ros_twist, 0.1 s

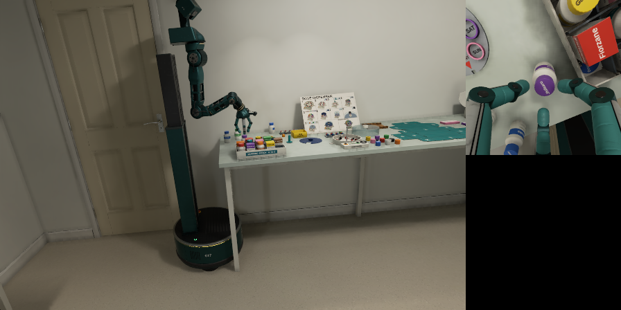R 338 -52 964, 0 0 -100, -89 -46 0, 47, tips 0 -31 153, 27 16 153, -27 16 153. Base. Camera 169 -1840 1396, 4 95 -31, 99 -7 -9

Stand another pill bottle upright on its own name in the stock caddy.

twist: {linear: {x: -0.006, y: 0.000, z: -0.025}, angular: {x: 0.00, y: 0.00, z: 0.00}}
gripper: {position: 0.047}
thumb: {thumb_x: 0.000, thumb_y: 0.000, thumb_z: 0.000}
index: {index_x: 0.000, index_y: 0.000, index_z: 0.000}
middle: {middle_x: 0.000, middle_y: 0.000, middle_z: 0.000}
cmd_vel: {linear: {x: 0.000, y: 0.000}, angular: {z: 0.00}}
